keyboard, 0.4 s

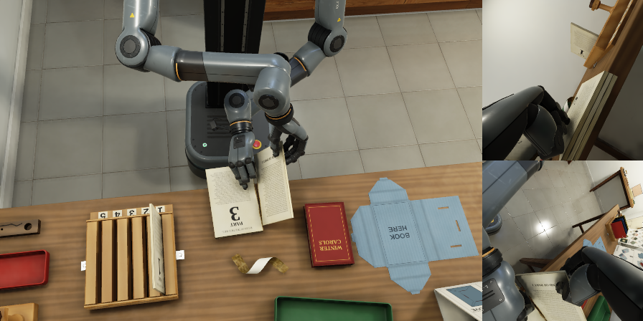R 146 966 463, -25 86 -44, 90 37 22, 0, tips 18 43 121, 25 59 124, 6 60 124, -14 61 122. L 73 1086 426, 35 69 -63, 22 59 78, 0, tips 23 -44 81, 24 -52 125, 6 -44 75, -13 -40 67. Base. Camera 1975, 5 91 41, 100 -5 0

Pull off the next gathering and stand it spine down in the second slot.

R> d1 r2 w2 L> index 0 3 -2
